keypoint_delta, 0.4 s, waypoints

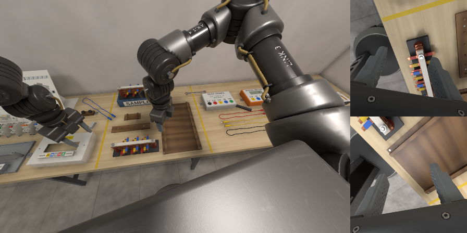R -50 433 290, 0 100 0, 31 0 95, 60. L -383 432 220, 1 100 0, 36 0 93, 60. Base. Camera 643, 0 80 60, 100 0 0

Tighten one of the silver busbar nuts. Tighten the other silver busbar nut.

done
